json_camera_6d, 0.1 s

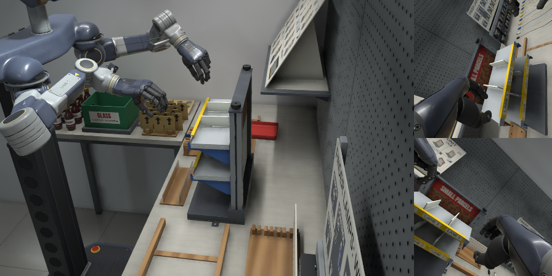R -154 -87 1251, 54 77 33, 82 -40 -41, 40, tips 15 20 124, 21 74 125, 4 75 125, -12 76 122, -28 78 109. L -23 -214 1466, 35 77 53, -58 -27 77, 26, tips 15 -25 124, 24 -66 125, 6 -67 125, -10 -40 66, -22 -39 60. Base. Camera 912, -4 -87 -50
{"right": {"position": [-0.154, -0.087, 1.251], "rotation": [0.180, -0.494, 0.851, 0.820, -0.403, -0.407], "gripper": 0.040, "thumb": [0.015, 0.020, 0.124], "index": [0.021, 0.074, 0.125], "middle": [0.004, 0.075, 0.125], "ring": [-0.012, 0.076, 0.122], "little": [-0.028, 0.078, 0.109]}, "left": {"position": [-0.023, -0.214, 1.466], "rotation": [-0.735, 0.580, -0.351, -0.579, -0.266, 0.771], "gripper": 0.026, "thumb": [0.015, -0.025, 0.124], "index": [0.024, -0.066, 0.125], "middle": [0.006, -0.067, 0.125], "ring": [-0.010, -0.040, 0.066], "little": [-0.022, -0.039, 0.060]}, "base": [0.000, 0.000, 0.000]}

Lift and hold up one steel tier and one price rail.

{"right": {"position": [-0.127, -0.084, 1.292], "rotation": [0.188, -0.495, 0.848, 0.732, -0.505, -0.457], "gripper": 0.042, "thumb": [0.015, 0.018, 0.124], "index": [0.021, 0.075, 0.125], "middle": [0.004, 0.075, 0.125], "ring": [-0.012, 0.076, 0.122], "little": [-0.028, 0.078, 0.109]}, "left": {"position": [-0.009, -0.215, 1.490], "rotation": [-0.792, 0.575, -0.206, -0.446, -0.314, 0.838], "gripper": 0.017, "thumb": [0.015, -0.028, 0.124], "index": [0.024, -0.064, 0.125], "middle": [0.006, -0.065, 0.125], "ring": [-0.010, -0.040, 0.065], "little": [-0.021, -0.039, 0.059]}, "base": [0.000, 0.000, 0.000]}
